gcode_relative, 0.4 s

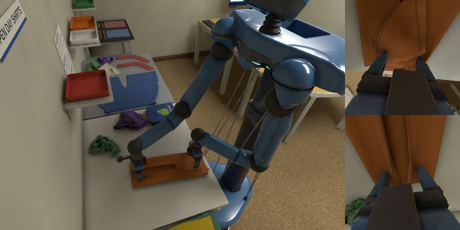R 606 -3 17, 0 0 -100, 7 100 0, 80. L 283 20 18, 0 0 -100, -7 -100 0, 80. Base. Camera 659 623 1023, -26 -68 -68, -94 33 3

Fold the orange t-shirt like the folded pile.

T1 G91 G1 X-0.2 Y6.3 Z0.0 A-0.3 B0.0 C2.5 S79.9
T2 G91 G1 X-1.3 Y-7.4 Z0.0 A-0.2 B-0.4 C2.4 S79.8
